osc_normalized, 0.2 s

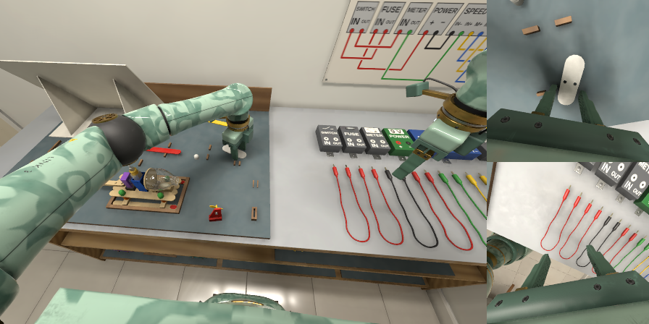R 423 -333 191, 0 -1 -100, 68 -73 0, 69. L 572 60 24, 0 -1 -100, 90 -43 0, 42. Base. Camera 143 6 513, 62 6 -78, 9 -100 0

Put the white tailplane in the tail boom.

[0.000, 0.000, 0.000, 0.000, 0.000, 0.000, -0.26, 0.000, 0.000, 0.000, 0.001, 0.000, 0.007, 0.23, 0.000, 0.000, 0.000]
